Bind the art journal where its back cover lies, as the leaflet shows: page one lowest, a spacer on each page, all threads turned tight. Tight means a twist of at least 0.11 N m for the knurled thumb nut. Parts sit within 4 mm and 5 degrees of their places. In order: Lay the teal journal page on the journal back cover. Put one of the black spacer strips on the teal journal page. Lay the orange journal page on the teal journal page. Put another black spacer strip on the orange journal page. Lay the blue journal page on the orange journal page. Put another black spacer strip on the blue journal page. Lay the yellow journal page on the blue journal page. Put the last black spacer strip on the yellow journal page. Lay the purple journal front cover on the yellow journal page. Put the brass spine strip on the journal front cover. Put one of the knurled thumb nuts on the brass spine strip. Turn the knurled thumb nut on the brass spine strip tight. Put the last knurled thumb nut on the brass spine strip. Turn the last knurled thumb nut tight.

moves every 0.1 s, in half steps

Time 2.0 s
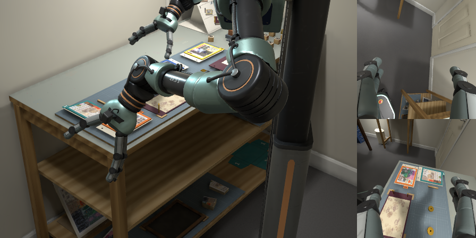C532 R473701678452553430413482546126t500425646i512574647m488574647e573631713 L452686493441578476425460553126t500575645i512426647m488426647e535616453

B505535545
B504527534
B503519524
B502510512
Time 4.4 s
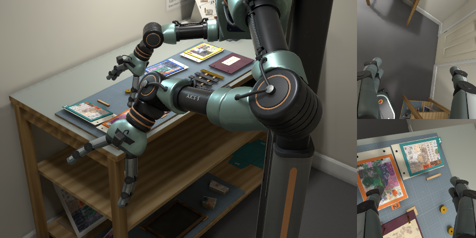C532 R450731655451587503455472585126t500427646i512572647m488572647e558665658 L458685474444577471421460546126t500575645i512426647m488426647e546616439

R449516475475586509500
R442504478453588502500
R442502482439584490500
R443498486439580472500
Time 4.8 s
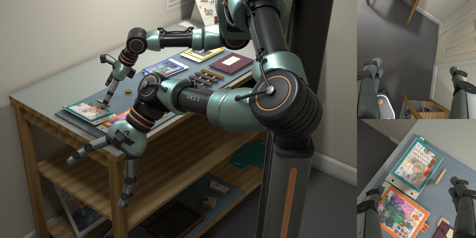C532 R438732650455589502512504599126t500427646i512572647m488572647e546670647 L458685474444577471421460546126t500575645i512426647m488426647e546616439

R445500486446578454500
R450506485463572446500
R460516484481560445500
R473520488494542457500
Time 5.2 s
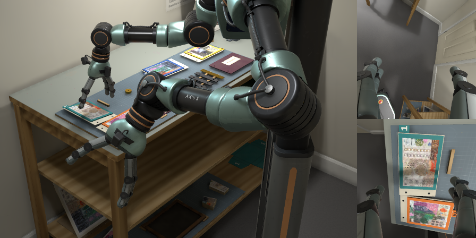C532 R429735647489599494559512580126t500427646i512572647m488572647e518667646 L458685474444577471421460546126t500575645i512426647m488426647e546616439

R489516494502522474500
R500510500502510488500
hold
hold
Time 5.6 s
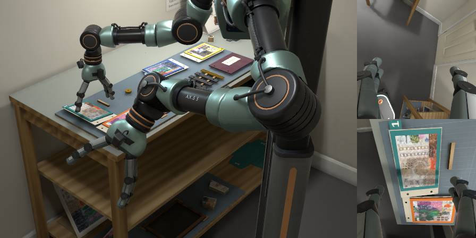C532 R428737646496600495566506575126t500427646i512572647m488572647e509665643 L458685474444577471421460546126t500575645i512426647m488426647e546616439

hold
hold
R500500500
R497502504t500501500i500499500m500499500
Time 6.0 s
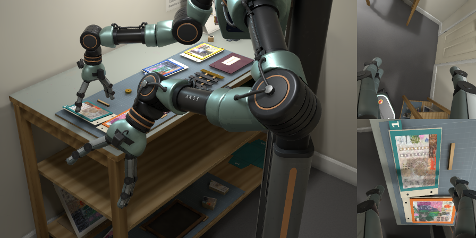C532 R428737646496600495566506575126t500427646i512572647m488572647e509664643 L458685474444577471421460546126t500575645i512426647m488426647e546616439

R488506511500498502500t500510503i500492502m500492502
R479510519t500503501i500499501m500499501
R470512524t500512503i500491503m500491503
R462512529498498502500t500498499i500501499m500501499
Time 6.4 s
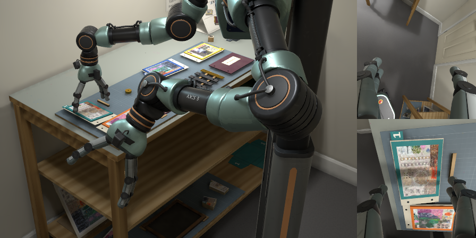C532 R423739650496600495565507576114t500435648i512567649m488567649e504662645 L458685474444577471421460546126t500575645i512426647m488426647e546616439

R457514531t500508501i500493501m500493501
R466518528t500515502i500488502m500488502
R479526517t500495498i500504498m500504498
R493532507500500502500
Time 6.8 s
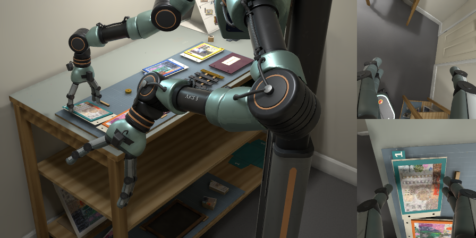C532 R417745655495600494564508576106t500439648i512562649m488562649e493655647 L458685474444577471421460546126t500575645i512426647m488426647e546616439

R500526502m500510497
R504514501
hold
hold
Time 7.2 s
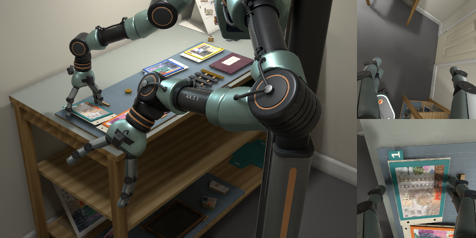C532 R417748655495600494564508576122t500430646i512569646m488569647e490653647 L458685474444577471421460546126t500575645i512426647m488426647e546616439

hold
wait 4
R504496503
hold
hold
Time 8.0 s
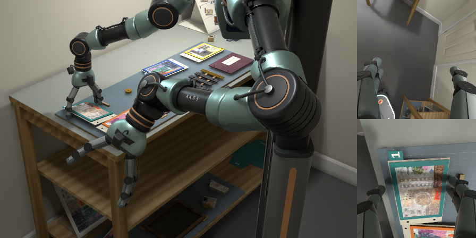C532 R417747655495600494564508576123t500430646i512569646m488569647e490653647 L458685474444577471421460546126t500575645i512426647m488426647e546616439

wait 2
R502500500
R502502500
R502502500
R502502502
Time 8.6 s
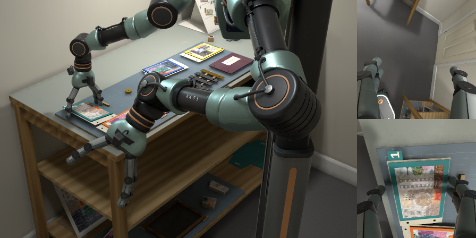C532 R417748655495600494564508576123t500430646i512569646m488569647e490653647 L458685474444577471421460546126t500575645i512426647m488426647e546616439

R502502502
R502502500
R502504500
R502498500
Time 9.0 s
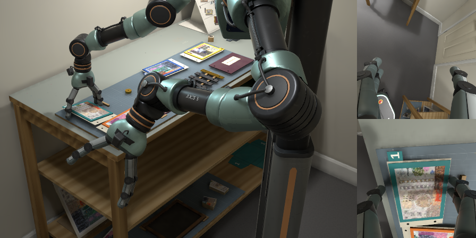C532 R417748655495600494564508576123t500430646i512570646m488570646e488651647 L458685474444577471421460546126t500575645i512426647m488426647e546616439

hold
R504498503
hold
hold
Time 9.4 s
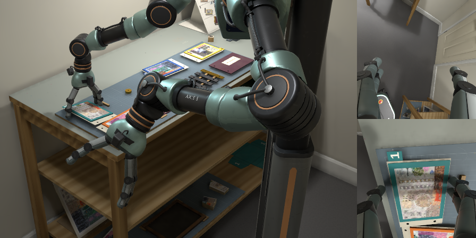C532 R417748655495600494564508576123t500430646i512570646m488570647e489652647 L458685474444577471421460546126t500575645i512426647m488426647e546616439

hold
R504496501t500503500i500496500m500497500
Rt500511500i500488500m500489500
Rt500503501i500497501m500498501
Rt500505501i500497501m500497501
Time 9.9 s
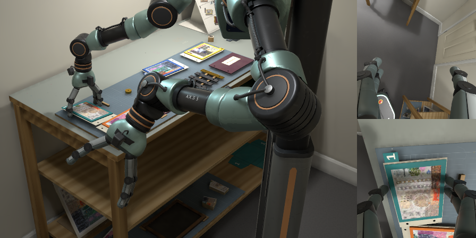C532 R417748655495600494564508576110t500436646i512563647m488563647e490652647 L458685474444577471421460546126t500575645i512426647m488426647e546616439

Rt500500499i500496500m500496500
Rt500501499i500496499m500497499
R507498495t500502499i500497499m500497499
R510498489t500499500m500501500
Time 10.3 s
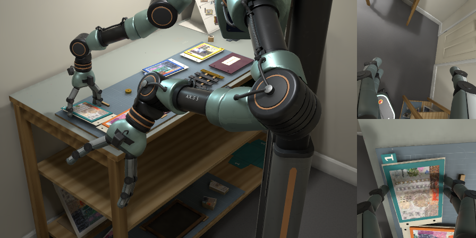C532 R417748655495600494564508576107t500437646i512560646m488561647e490653647 L458685474444577471421460546126t500575645i512426647m488426647e546616439

R512498486t500504501i500497501m500497501
R510498487t500506501i500495501m500495501
R507498491i500495501
Ri500495501
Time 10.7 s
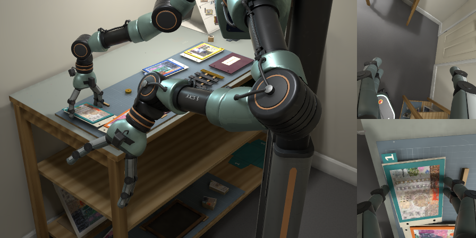C532 R419748652495600494564508576104t500438646i512559647m488560647e493655645 L458685474444577471421460546126t500575645i512426647m488426647e546616439

Rt500505501i500494501m500495501
hold
Ri500495501
R504498503
R505500505
R505500505
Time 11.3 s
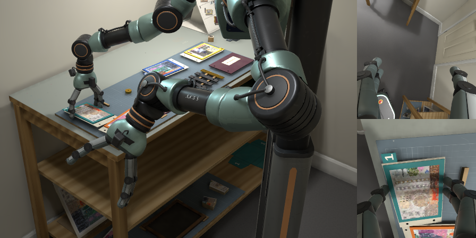C532 R419748652495600494564508576104t500438646i512558647m488560647e494656645 L458685474444577471421460546126t500575645i512426647m488426647e546616439

hold
hold
Rt500503500i500498500m500498500
R504498503t500501500i500501500m500501500
Rt500499500i500502500m500502500
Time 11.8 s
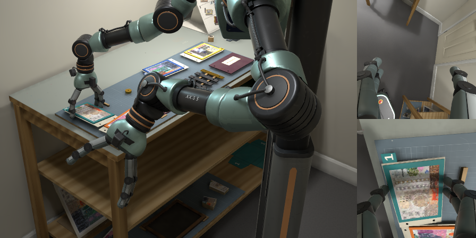C532 R419748653495600494564508576106t500437646i512559647m488560647e494656646 L458685474444577471421460546126t500575645i512426647m488426647e546616439

Rt500497500i500503500m500503500
Rt500496500i500504500m500504500
Rt500493500i500509500m500507500
hold
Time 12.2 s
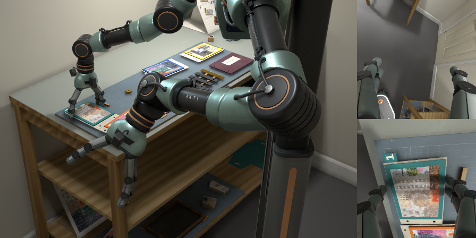C532 R419748653495600494564508576118t500431646i512566647m488567647e494656646 L458685474444577471421460546126t500575645i512426647m488426647e546616439

hold
hold
Rm500501500
hold
hold
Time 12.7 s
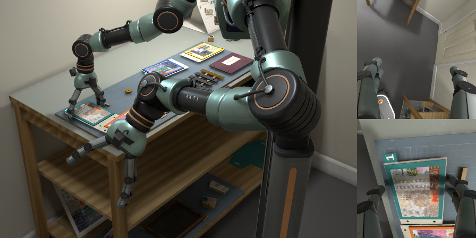C532 R419748653495600494564508576123t500429646i512569647m488570647e494656646 L458685474444577471421460546126t500575645i512426647m488426647e546616439

hold
R502490502
R502482500
R504468501
R506462499502498500500
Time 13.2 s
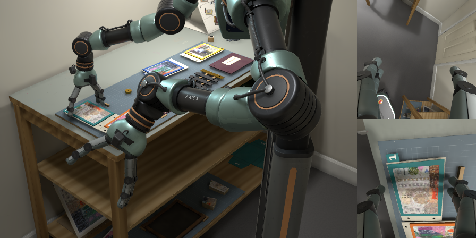C532 R419745652495600494564508576123t500429646i512569647m488570647e496657646 L458685474444577471421460546126t500575645i512426647m488426647e546616439

R514472490508494503500
R521494477512492504500
R521518477510494497500
R512532484506496489500
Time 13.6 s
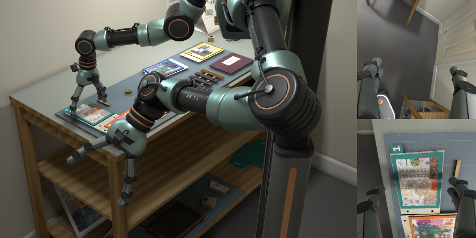C532 R422743649494600500561504579123t500429646i512569647m488570647e502661642 L458685474444577471421460546126t500575645i512426647m488426647e546616439

R505532495
R502522498501498496500
R504510503
hold
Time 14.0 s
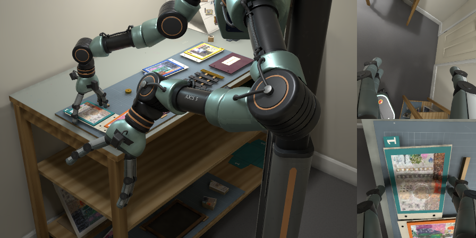C532 R423748648499600501560500580123t500429646i512569647m488570647e497659641 L458685474444577471421460546126t500575645i512426647m488426647e546616439

hold
hold
Rt500505500i500496500m500497500
R500500502t500512500i500488500m500489500
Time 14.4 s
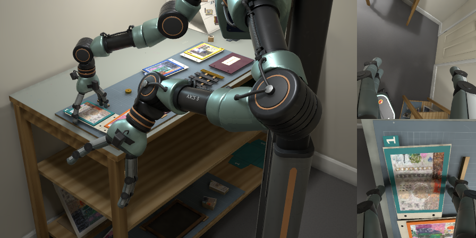C532 R423748648499600501560500580122t500430646i512569647m488569647e497659641 L458685474444577471421460546126t500575645i512426647m488426647e546616439

R500500502500502500500t500512500
Rt500509500i500489500m500490500
Rt500500501i500501500m500501500
Ri500498501m500499501
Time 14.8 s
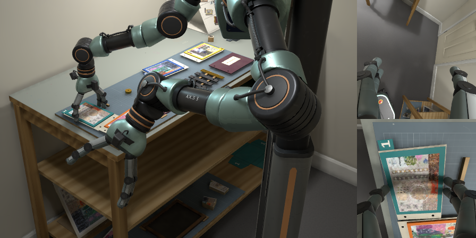C532 R423748648499600501560500580105t500438646i512559646m488561647e497659641 L458685474444577471421460546126t500575645i512426647m488426647e546616439

Rt500501502m500499501
R502500500t500504501i500494501m500495501
Rt500505500m500495500
Rt500506500i500494500m500494500
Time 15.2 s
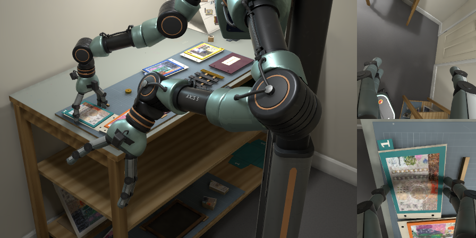C532 R423748648499600501560500580105t500438647i512559647m488560647e497658641 L458685474444577471421460546126t500575645i512426647m488426647e546616439

Rt500507500i500493500m500494500
Rt500508501i500493501m500493501
R502498500500498500500t500510501i500492501m500492501
R506488503500494500500t500511501i500491501m500491501
R510476503500486500500i500490501
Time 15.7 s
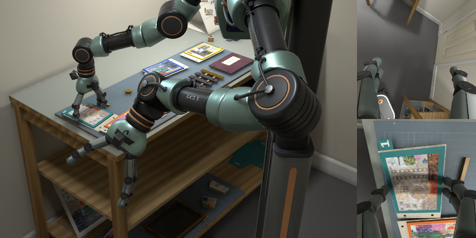C532 R423747648499600501559500581097t500442646i512556647m488557647e497659641 L458685474444577471421460546126t500575645i512426647m488426647e546616439

R523454509500468500500t500508500i500491500m500492500
R535438513500448500500t500506500i500494500m500494500
R544448516500432500500t500495499i500502499m500501499
R533472511500450498500m500502499
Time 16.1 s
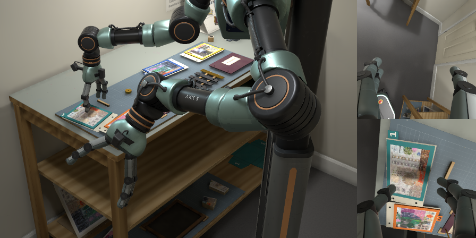C532 R429738650498600501530500595081t500450647i512547647m488548647e508664643 L458685474444577471421460546126t500575645i512426647m488426647e546616439

R515492506500476498500t500497499
hold
R500500502500500500500
hold
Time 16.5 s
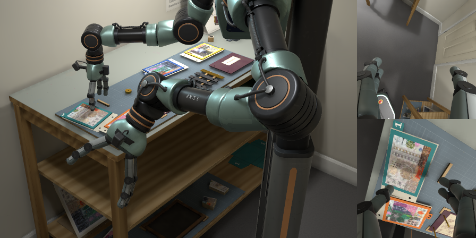C532 R430737651499600501520499598087t500447646i512551646m488551646e510665644 L458685474444577471421460546126t500575645i512426647m488426647e546616439

hold
R500500500500504500500
R496504497500508500500t500492500i500509500m500509500
R493506495502512500500t500483500i500518500m500517500
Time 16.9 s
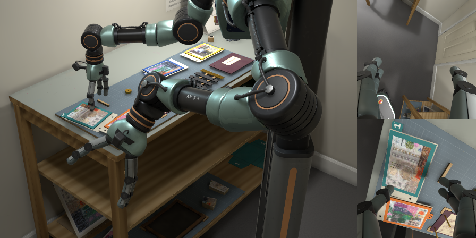C532 R430737650499600501523499597089t500446646i512552647m488552647e509664644 L458685474444577471421460546126t500575645i512426647m488426647e546616439

R491508493502514498500t500482500i500516501m500516501
R491508493502514498500i500513500m500513500
R491508493502516498500t500494500
R491506493502516498500
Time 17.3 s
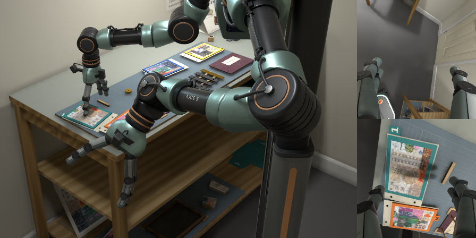C532 R428739649500600503532497595126t500428646i512571647m488571647e505663642 L458685474444577471421460546126t500575645i512426647m488426647e546616439

R491506493502514498500t500499500
R491506495502514500500
R491506493502516500500
R491506493502516498500
